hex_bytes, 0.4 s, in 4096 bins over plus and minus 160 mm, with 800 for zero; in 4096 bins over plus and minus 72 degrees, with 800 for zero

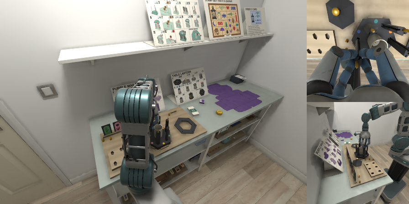R -28 566 554, -1 100 -1, 95 0 -30, 14, tips 0 -14 157, 17 0 157, 0 19 157, -16 0 157. Base. Camera 752, 0 58 81, 100 0 0

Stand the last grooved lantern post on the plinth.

7FA7FD813800800800FFF80080080080080080080D7F87F6800800800800800800
